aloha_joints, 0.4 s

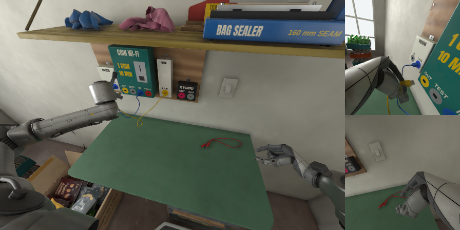R joints 12 96 -54 137 -22 -27 160, 473 -270 211, 25 70 -67, 94 -34 0, 15, tips 15 29 134, 16 73 135, 7 47 80, -11 43 71. L joints 28 72 -33 129 21 -97 151, 623 448 289, 70 -9 -71, -8 -100 4, 3, tips 17 -36 122, 19 -63 123, 7 -48 68, -11 -47 60. Torso joints 785. Base. Head 13 42. Camera 135 19 670, 72 17 -67, 23 -97 0
[0.485, 1.258, -0.579, 2.246, 0.372, -1.698, 2.633, 0.03, 0.017, -0.036, 0.122, 0.019, -0.063, 0.123, 0.007, -0.048, 0.068, -0.011, -0.047, 0.060, 0.211, 1.668, -0.948, 2.397, -0.379, -0.464, 2.792, 0.14, 0.015, 0.029, 0.134, 0.016, 0.073, 0.135, 0.007, 0.047, 0.080, -0.011, 0.043, 0.071, 0.785, 0.000, 0.000, 0.000, 0.227, 0.734]

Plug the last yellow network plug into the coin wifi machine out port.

[0.592, 1.178, -0.660, 2.125, 0.362, -1.767, 2.627, 0.00, 0.020, -0.048, 0.118, 0.021, -0.052, 0.118, 0.007, -0.049, 0.067, -0.011, -0.047, 0.060, 0.206, 1.668, -0.945, 2.397, -0.385, -0.463, 2.796, 0.14, 0.015, 0.029, 0.134, 0.016, 0.072, 0.135, 0.007, 0.047, 0.080, -0.011, 0.044, 0.071, 0.786, 0.000, 0.000, 0.000, 0.226, 0.734]
